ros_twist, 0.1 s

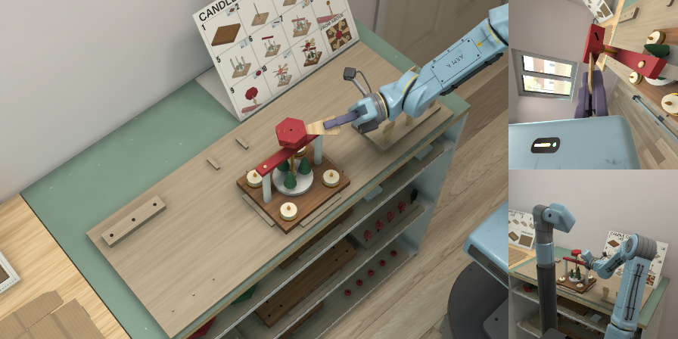R 489 388 224, 37 92 -8, 44 -25 -87, 2. Base. Camera -96 1037 1400, 43 -33 -84, -66 -75 -5

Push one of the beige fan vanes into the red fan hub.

twist: {linear: {x: 0.000, y: 0.000, z: 0.000}, angular: {x: 0.00, y: 0.00, z: 0.00}}
gripper: {position: 0.021}
cmd_vel: {linear: {x: 0.000, y: 0.000}, angular: {z: 0.00}}
